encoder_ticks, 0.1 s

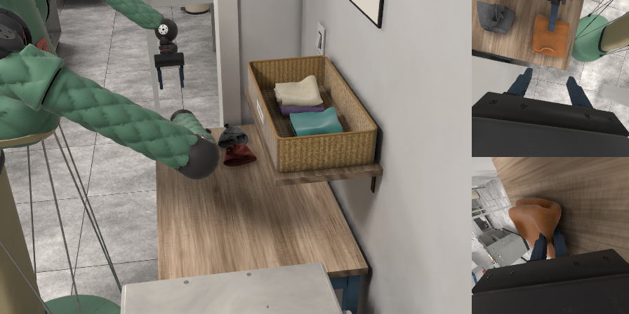R joints 58 8 -106 95 52 -36 95, 496 336 800, -4 64 -77, 5 -77 -64, 14. L joints 63 93 -95 119 101 -51 -75, 476 513 960, 1 -42 -91, -100 -1 0, 68. Torso joints 856. Base. Camera 495 -1550 1871, 9 85 -52, 99 -12 -3
2706,2134,846,3128,2638,1639,3128,14,2764,3109,967,3406,3203,1465,1199,68,856,0,0,2048

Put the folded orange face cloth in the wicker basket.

2697,2134,848,3121,2639,1658,3121,7,2764,3109,967,3406,3203,1464,1199,68,855,0,0,2048
